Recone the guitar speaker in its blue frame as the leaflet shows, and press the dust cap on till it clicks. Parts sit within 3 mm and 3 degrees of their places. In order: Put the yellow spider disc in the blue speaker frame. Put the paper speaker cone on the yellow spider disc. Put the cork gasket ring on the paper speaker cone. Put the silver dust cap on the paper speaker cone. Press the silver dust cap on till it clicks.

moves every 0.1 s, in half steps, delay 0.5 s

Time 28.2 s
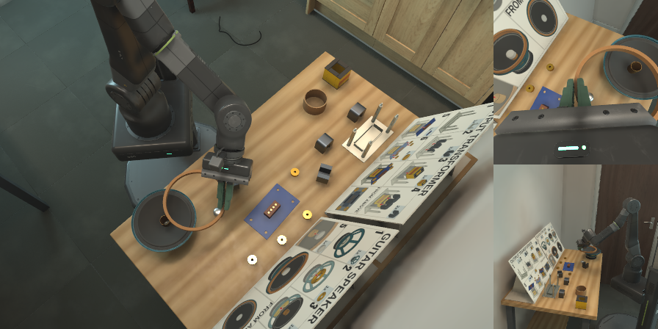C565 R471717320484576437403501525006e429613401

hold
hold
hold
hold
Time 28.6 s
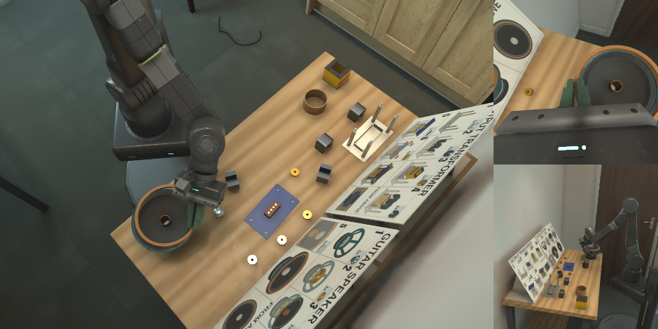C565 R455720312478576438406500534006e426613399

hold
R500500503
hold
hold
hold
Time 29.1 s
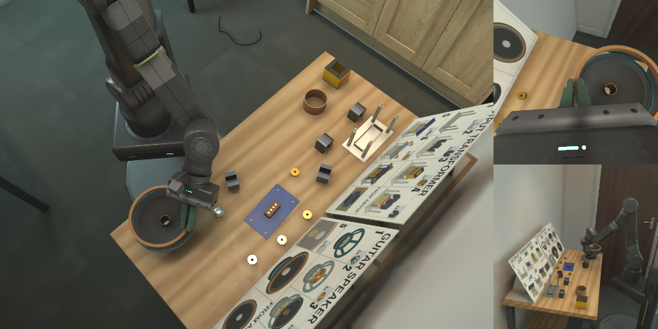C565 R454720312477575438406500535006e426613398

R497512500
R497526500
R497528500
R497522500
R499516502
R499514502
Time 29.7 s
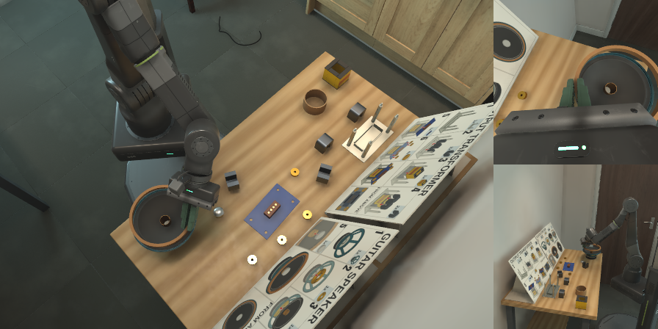C565 R454721312477575438406500535006e427613398

hold
R498502499500500500514
hold
hold
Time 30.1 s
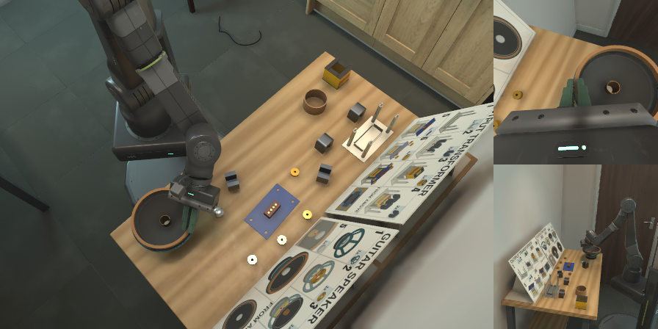C565 R454727312477575438406500535006e430614395

R499498502
hold
hold
hold
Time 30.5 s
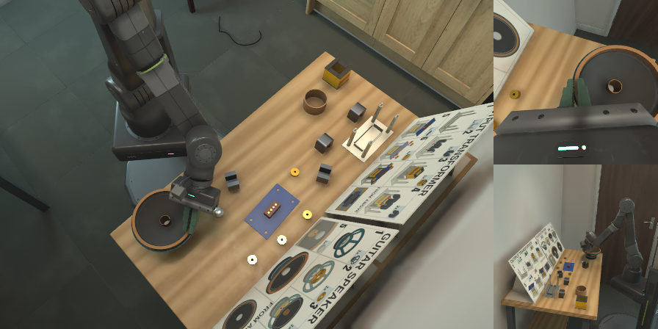C565 R454728312477575438406500535006e430614394

hold
R504478505501500498528
R512460511
R530456536504500498500
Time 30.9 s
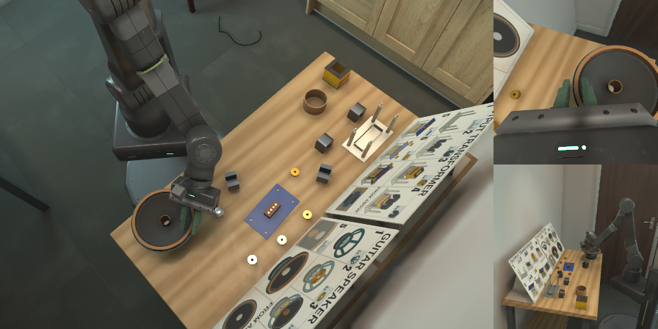C565 R454728312477575438406500535020e430614394

R551470559507498498500
R561502572507496498500
R557536571508498499500
R542564554510498497500
R525574537508498496500
R511564521
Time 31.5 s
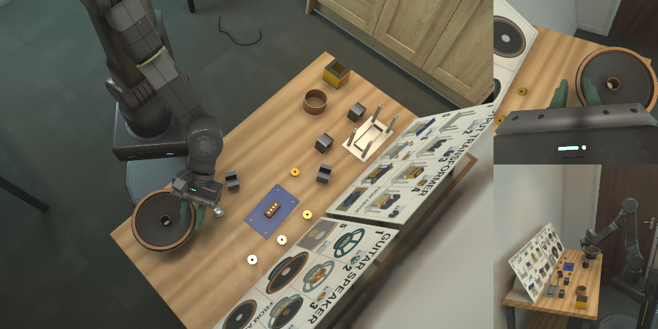C565 R458721317478577440406500535047e427612401

R506544509
R500522503503498500500
hold
hold
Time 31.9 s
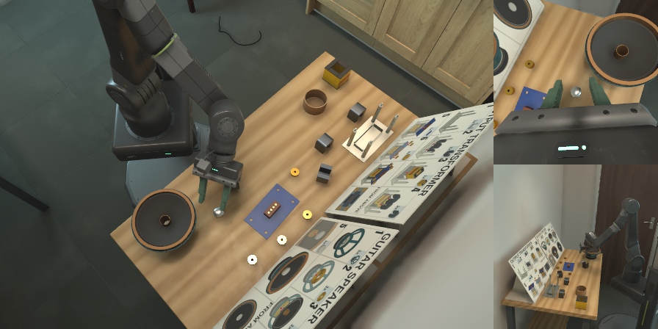C565 R469729330481580444405500533048e435614401

hold
hold
R493514490
R490530480
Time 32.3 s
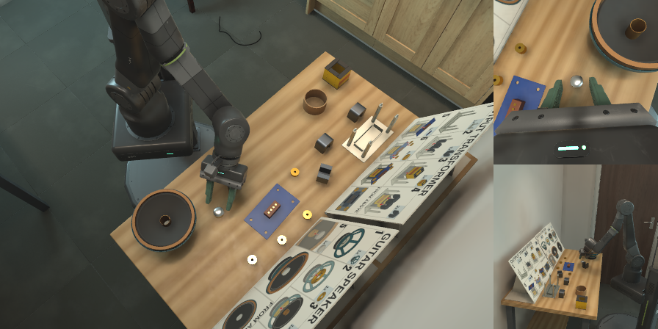C565 R471737332481582445405500532048e440616398

R493534482
R496526492
R497522498
R497520500
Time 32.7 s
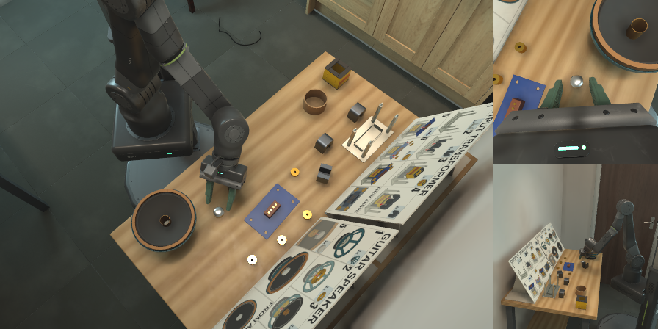C565 R470738331482582445405500532048e441616397

R497512500
hold
hold
R500500500500500500480
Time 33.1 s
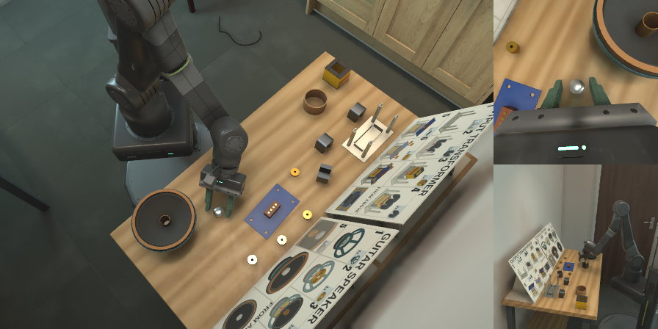C565 R469745329481582445405500532048e445619392

hold
hold
hold
hold
hold
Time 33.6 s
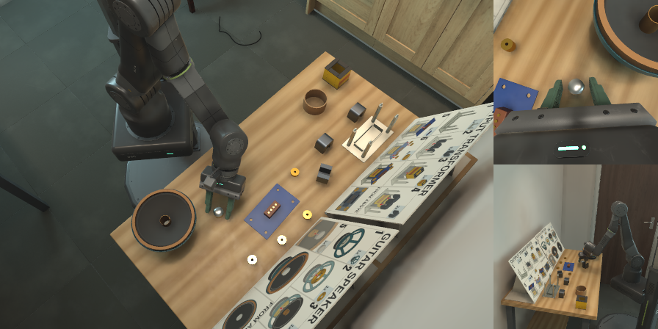C565 R469746329481582445405500532048e446620391

hold
R497498500500500500497
hold
hold
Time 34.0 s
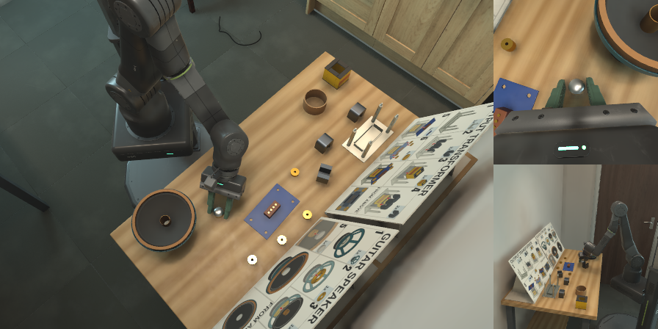C565 R469746329481582445405500532030e447620391

hold
R499478502
R497454500498502499500
R494430498498506499500
R488416493500508500500
R477406490500508500500
R465408486500510500500
R445422480500510500500
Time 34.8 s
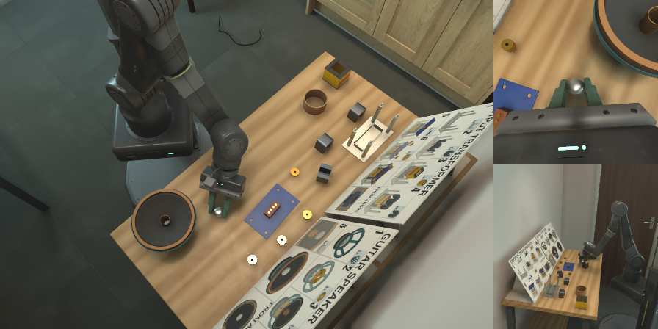C565 R469743329481582445405500532030e443618394

R425444476500510500500
R412474473499512502500
R407502474499512502500
R413524479500508500500
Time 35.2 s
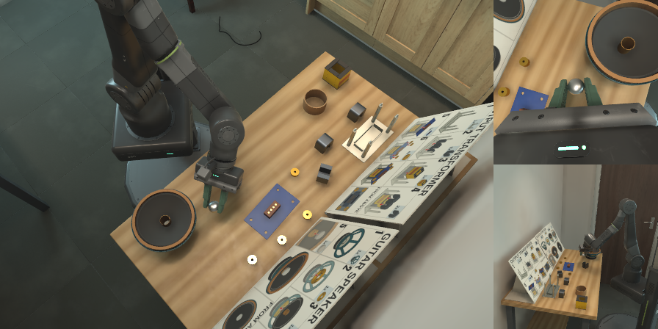C565 R466725327479582446407500537030e429613403

R427534484500506500500
R450532492499506502500
R471526498
R486514502
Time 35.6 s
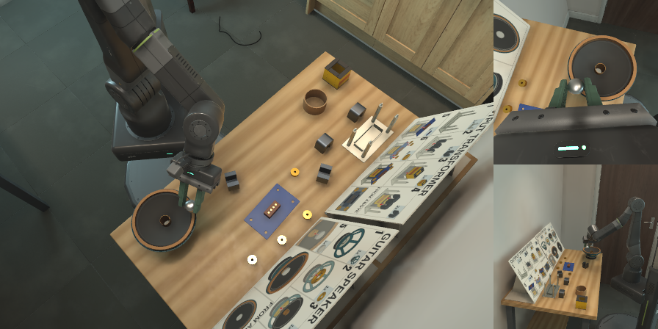C565 R450716322475582448410500544030e419611406

R494504501
hold
hold
R500518500
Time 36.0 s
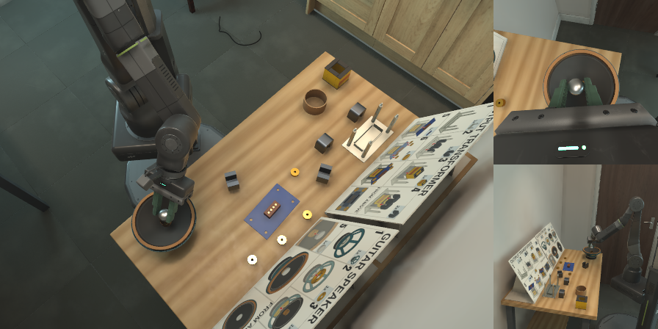C565 R436723319472582449413500549030e419611403

R500534500
R500534500
R499524502
R499520502
R499518502
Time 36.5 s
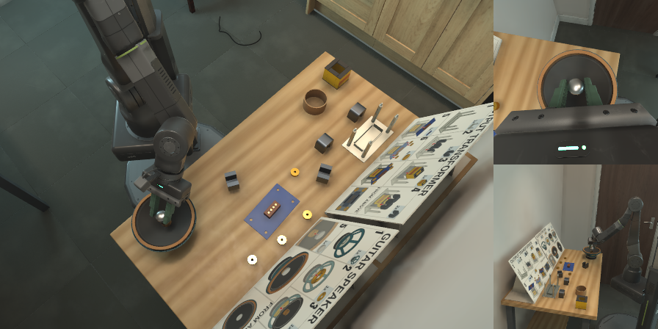C565 R436725319472581449413500549030e420611402

hold
R500502500501500498507
hold
R500500500500500500500
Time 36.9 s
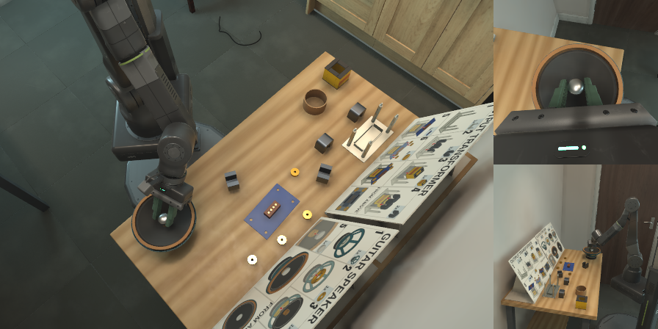C565 R436731319472581449413500549030e423612397

R499500502
hold
hold
hold
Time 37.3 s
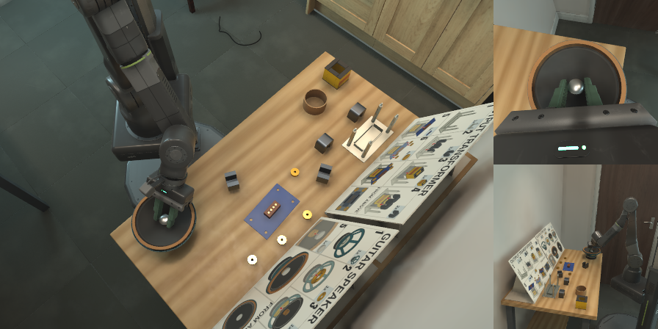C565 R436732319472582450413500549030e424613396

hold
R498482499501500498500
R498468499505500496463
R499474502516500492500
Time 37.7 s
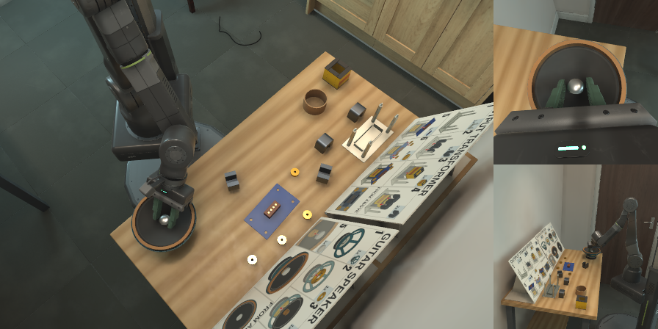C565 R436733319472582450413500549037e424613396

R499490504525500487500
R500498503531500483500
R500500503533500483500
R502500504535500481500
R502500504535500481500
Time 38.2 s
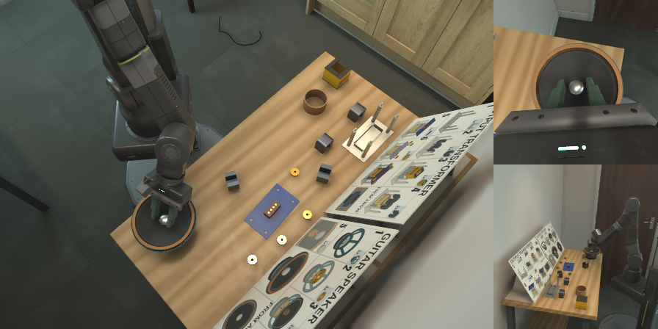C565 R436728319474585454413500549037e421612400

R502500504533500483500
R502500504531500483500
R502500504523500487500
R500500503514500491500
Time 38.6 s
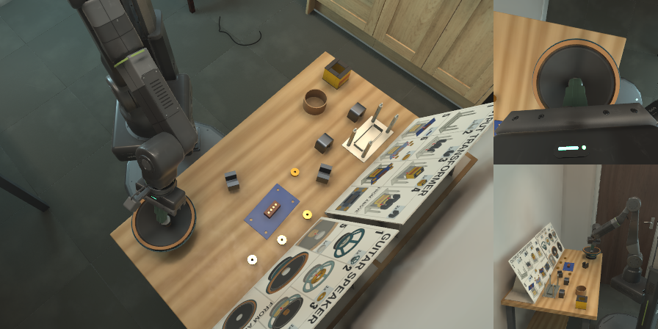C565 R436728320488597479413500549000e419612399

R500504503508500496500
R499508502
R499508502
hold
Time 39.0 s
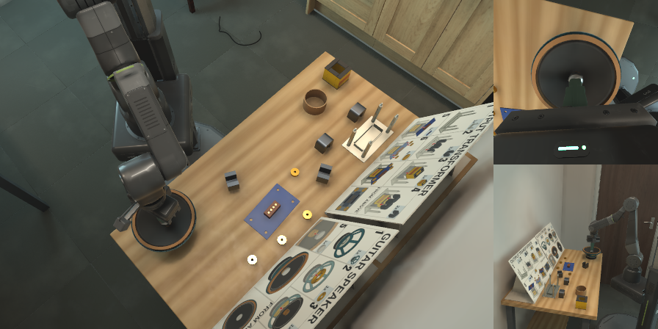C565 R436728320499600496413501549000e419613393

hold
hold
R499500502
R499506502
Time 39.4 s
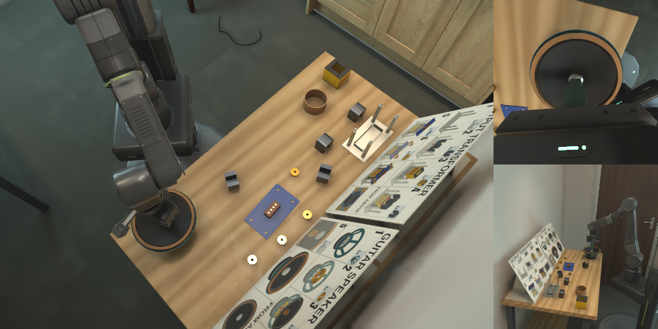C565 R437730321500600500413500549000e420613391

R500508500
R500510500
R500512500
R499516502
R499520502
R500500500
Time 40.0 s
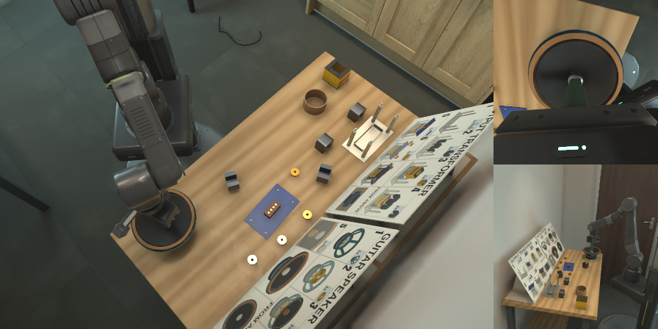C565 R436730321500600500413500549000e420613391

hold
hold
hold
hold
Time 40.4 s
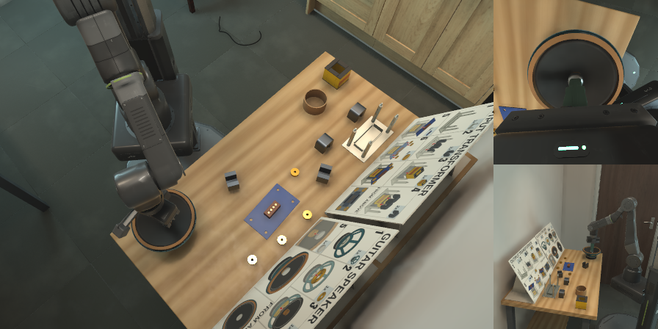C565 R436731321501600499413501549000e420613390

hold
R499498502
R499480502
R499458502496500502500
R500446500487500507500
R500444500477500513540
R500446503472500514540
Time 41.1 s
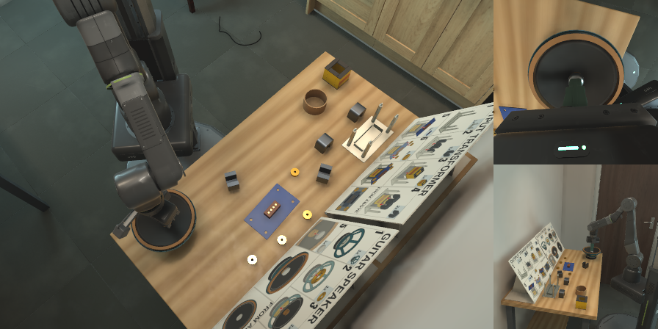C565 R436731321500600500413500549000e420613391

R501450506469500517540
R501456508469500517540
R506458509469500517540
R507460513469500517540
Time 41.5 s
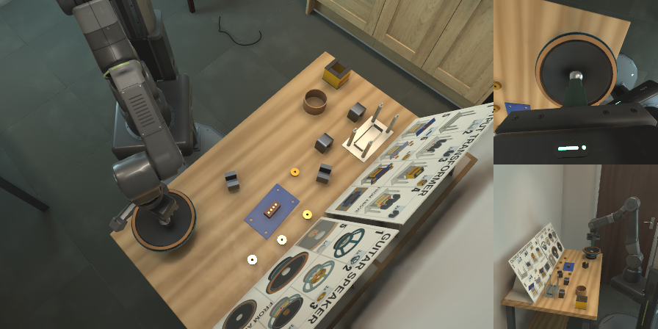C565 R437719320494599489413500549000e417611399

R509462517469500517540
R510466523471500515533
R512472527475500513500
R512484524482500511500
